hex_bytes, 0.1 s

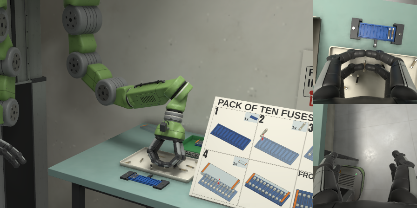R -416 534 1168, 53 82 -19, -51 13 -85, 126, tips 18 -74 147, 18 74 147, -18 74 147, -18 -74 147. L 46 567 1328, -16 92 -36, -92 0 40, 0, tips 18 7 130, 18 -6 130, -18 -8 131, -18 8 130. Base. Camera 590, 1 26 97, 100 -4 0

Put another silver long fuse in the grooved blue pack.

80080080080080080000080080080080080080080080080080080080080A8027CB800800800FFF800800800800800800800800800800800800800800800
